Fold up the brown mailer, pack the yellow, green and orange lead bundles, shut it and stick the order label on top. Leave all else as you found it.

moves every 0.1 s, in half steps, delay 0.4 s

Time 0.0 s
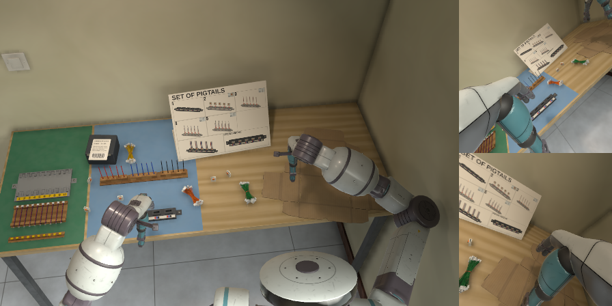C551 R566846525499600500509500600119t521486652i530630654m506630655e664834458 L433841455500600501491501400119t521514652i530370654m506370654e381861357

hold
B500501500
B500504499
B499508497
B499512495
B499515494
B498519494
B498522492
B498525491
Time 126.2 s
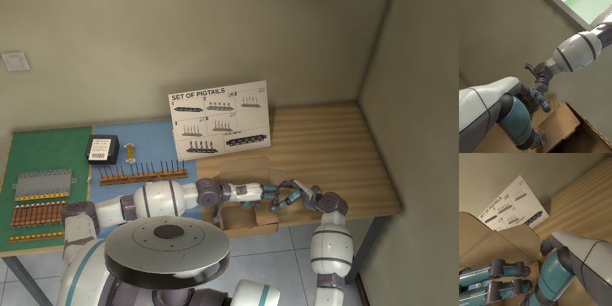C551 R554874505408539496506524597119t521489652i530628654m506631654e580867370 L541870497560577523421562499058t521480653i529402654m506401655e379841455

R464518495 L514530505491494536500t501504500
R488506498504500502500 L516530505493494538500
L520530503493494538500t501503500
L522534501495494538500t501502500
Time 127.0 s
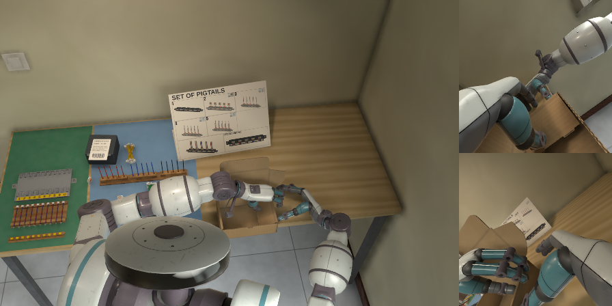C551 R557883503403524506506499600119t521486652i530628654m506631654e569874367 L544879497529594517405531491062t521484653i529402654m506401655e393842460

R500500500 L512518498500498512500
L504504500t502497500
hold
Lt501497500
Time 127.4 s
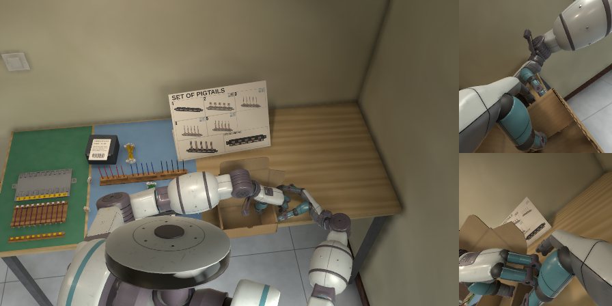C551 R557883503403524506506500600119t521486652i530628654m506631654e569874367 L547887497503599514401505486063t521485653i529402654m506401655e409839464

Lt501497500
Lt501498500m500501500
Lt500499500i500504500m500504500
R502500500 Li500505500m500505500
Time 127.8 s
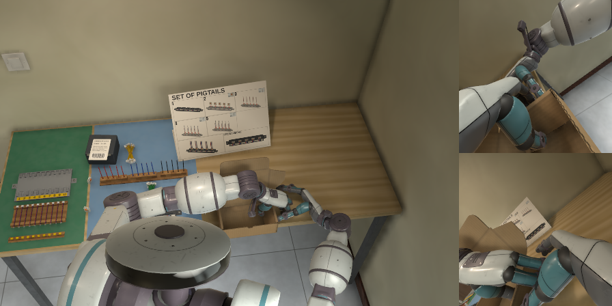C551 R557883503403524506506500600119t521486652i530628654m506631654e569874367 L548889497498599514401500485062t522484653i529402654m506401655e413839465

L498502500m500505500
Li500504500m500505500
Lt500499500i500504500m500505500
Lt500499500i500504500m500505500
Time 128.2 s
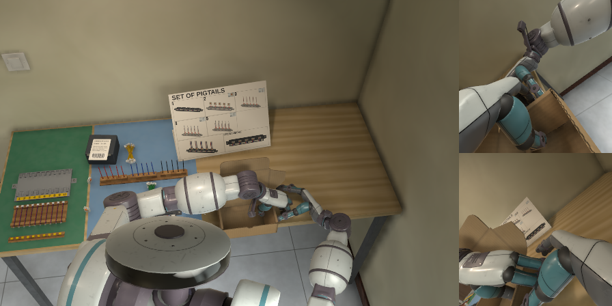C551 R557883503403524506506500600119t521486652i530628654m506631654e569874367 L549889497498599514401500485060t522484653i529404654m506404655e413839465

Lt500499500i500504500m500505500
Lt500499500i500504500m500505500
R514496499498504498500 Lt500499500i500504500m500505500
R536488497498508494500 Lt501500500i500504500m500505500
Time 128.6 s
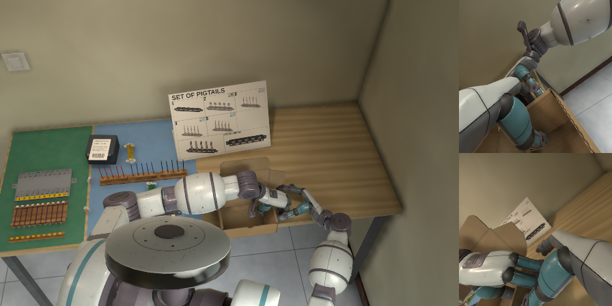C551 R557883503403524506506500600119t521486652i530628654m506631654e569874367 L548889497498599514401500485054t521484653i529409654m506410655e413839465

R564476494500510488500 Lt501500500i501504500m500505500
R586464493501510480500 Lt500499500i501504500m500505500
R580454491505498470500 Lt500499500i500504500m500505500
R556450490509478460500 Li500504500m500505500
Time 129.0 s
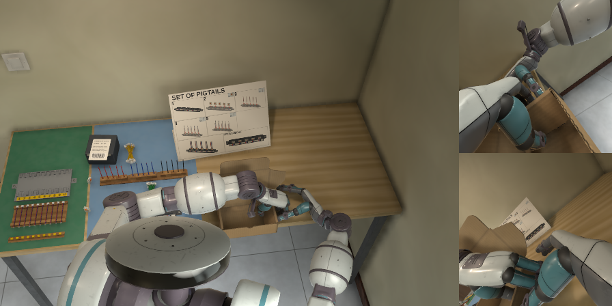C551 R559882503404526508508500600119t521486652i530628654m506631654e570874366 L548889497498599514401500485048t521484653i529414654m506417655e413839465

R534452491510466456500 Lt500499500i500504500m500505500
R522454493510460456500 Li500504500m500505500
R516458491510458458500 Li500504500m500505500
R514456491510458458500 L500500500i500504500m500505500
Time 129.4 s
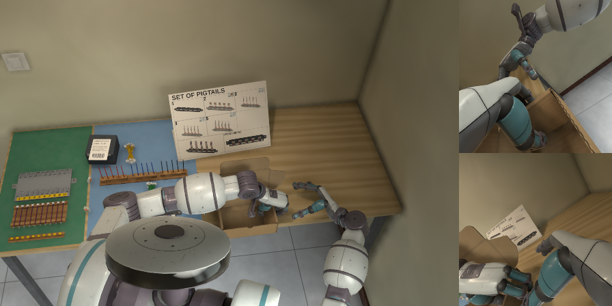C551 R575874501410542510509496600119t521486652i530628654m506631654e583866366 L548889497498599514401500485043t521485653i530419654m506423655e412839465

R512456488510460458500 Li500504500m500501500
R510456488510460458500 Li500504500
R510458488510458458500 L502502504498504500500i500504500
R512458488510458458500 L508500510498510500500i500504500
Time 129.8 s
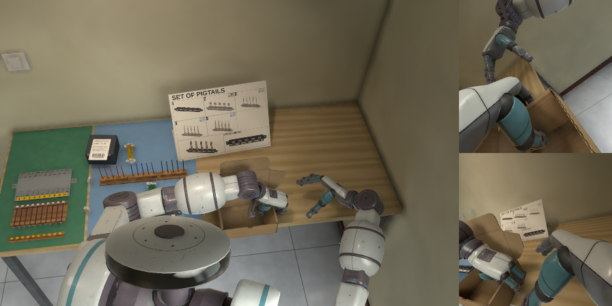C551 R580867498425566492482490598119t521486652i530628654m506631654e593857373 L548889497498599514401500485038t521484653i530424654m506428655e412839465

R530470495507468470500 L517500521500516500500i500505500
R558484504503484484500 L525500527500520498500t500491500i500501500m500502500
R560496508500494494500 L529500531500522498500t500478498i499507497m500505498
R542498508 L527500531500524500500t501467495i499514494m500509496
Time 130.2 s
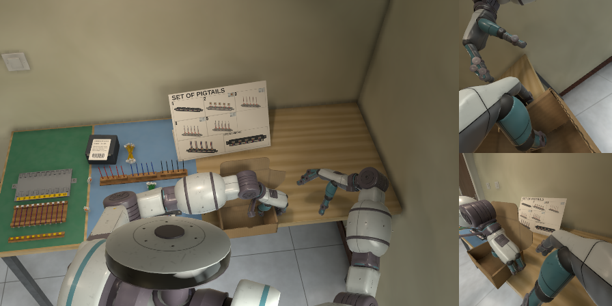C551 R585857495458588479448495585119t521486652i530628654m506631654e603842382 L549889497498599514401500487035t522485653i530429655m506429655e413838466

R518500503 L527498531500524500500t501467492i499519491m500509495
L525498531500524500500i500521490
R500500500 L517498521500518500500t504470492i500525490m501511496
Lm501510497
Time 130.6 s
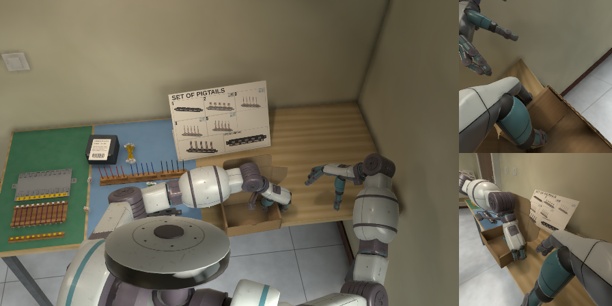C551 R596855495470593477438500578119t521486652i530628654m506631654e606836386 L554889503500599514400500502024t522476653i529431654m506433654e420834469

Lt505478494i498518493m501509498
L500498500t506475493i500517493m501510497
Lt507472492i500518493m501511496
L500500500
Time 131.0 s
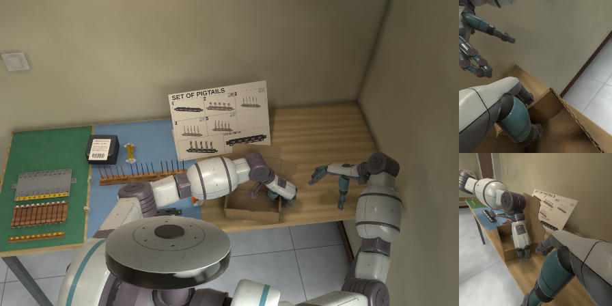C551 R597854495471593477438500578119t521486652i530628654m506631654e606836386 L558889509502599514401500517004t519464651i529441651m506438652e427831470

hold
Lt507469490
R498498498
Lm498510494
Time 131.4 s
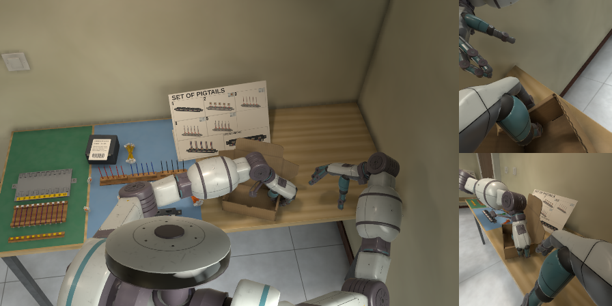C551 R597854495471593477438500578119t521486652i530628654m506631654e606836386 L558889509502599514401500517003t520466652i529443653m509441653e427831470

R500500500
hold
Lt505480495i499510495m498508495
Lt501495499i500502499m500502499
